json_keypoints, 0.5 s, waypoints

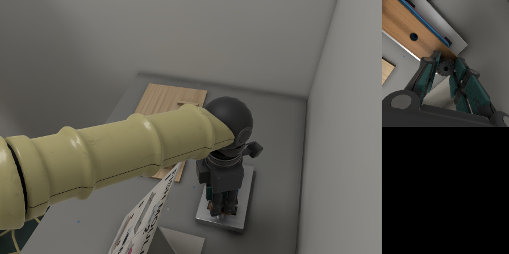R 846 -296 90, 0 0 -100, 13 -99 0, 28. Camera 772 -684 711, 3 70 -71, 100 -7 -2
{"arm": {"points": [846.9, -296.3, 210.4, 843.2, -272.5, 90.5, 849.5, -320.2, 90.4]}}

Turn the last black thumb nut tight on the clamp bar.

{"arm": {"points": [848.6, -298.8, 211.4, 858.5, -283.1, 91.6, 840.9, -314.2, 91.3]}}
